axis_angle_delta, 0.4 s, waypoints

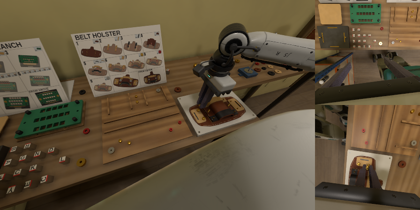R 341 -337 84, 1 0 -100, 99 -13 1, 13. L 300 309 314, 0 0 -100, 0 -100 0, 128. Base. Head -25 52. Camera 138 -32 474, 56 -26 -79, -43 -90 0

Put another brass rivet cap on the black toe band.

right position: -5.9 -3.6 -1.7; rotation: -0.26 0.97 0.03 0.6; gripper: 0.0
left position: 0.0 0.0 0.0; rotation: 0.76 -0.64 -0.05 0.1
base: 0.0 0.0 0.0
head: 0.1 -0.1
